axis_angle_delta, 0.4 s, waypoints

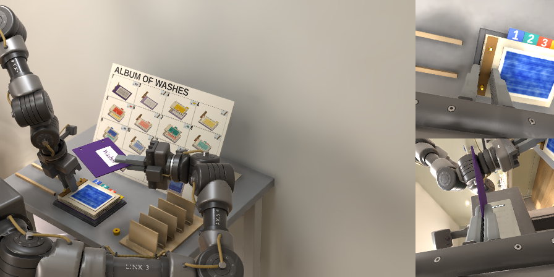R 430 -91 212, -56 83 0, 0 0 -100, 2. L 399 119 44, 24 4 -97, 14 -99 -1, 19. Camera -325 -1206 1136, 57 61 -54, 72 -69 -2

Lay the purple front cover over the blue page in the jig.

right position: 0.0 0.0 0.0; rotation: 0.80 0.55 -0.25 0.1; gripper: 0.0
left position: 0.0 0.1 1.5; rotation: -0.13 0.17 0.98 7.8; gripper: 3.0
